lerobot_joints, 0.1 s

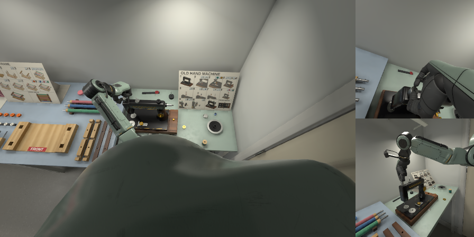R joints -18 26 88 -33 -95 57, 692 95 264, 1 1 -100, 68 -73 0, 9, tips 22 36 129, 24 73 131, 8 54 76, -13 52 68. Torso joints 821. Base. Camera 89 -23 982, 43 -17 -88, -36 -93 0
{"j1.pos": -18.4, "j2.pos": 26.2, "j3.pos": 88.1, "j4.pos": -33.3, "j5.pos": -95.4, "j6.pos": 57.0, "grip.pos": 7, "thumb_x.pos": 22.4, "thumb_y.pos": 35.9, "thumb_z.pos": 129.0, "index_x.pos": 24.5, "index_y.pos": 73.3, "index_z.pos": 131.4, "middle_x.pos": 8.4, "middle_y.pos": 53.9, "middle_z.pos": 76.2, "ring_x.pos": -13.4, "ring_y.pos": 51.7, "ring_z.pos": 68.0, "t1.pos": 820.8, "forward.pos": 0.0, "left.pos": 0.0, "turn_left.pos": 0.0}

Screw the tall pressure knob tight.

{"j1.pos": -20.2, "j2.pos": 32.3, "j3.pos": 77.4, "j4.pos": -38.4, "j5.pos": -104.4, "j6.pos": 76.0, "grip.pos": 0, "thumb_x.pos": 23.1, "thumb_y.pos": 42.5, "thumb_z.pos": 125.8, "index_x.pos": 25.2, "index_y.pos": 64.9, "index_z.pos": 127.0, "middle_x.pos": 8.4, "middle_y.pos": 54.0, "middle_z.pos": 76.2, "ring_x.pos": -13.3, "ring_y.pos": 51.0, "ring_z.pos": 68.2, "t1.pos": 820.6, "forward.pos": 0.1, "left.pos": 0.0, "turn_left.pos": 0.0}
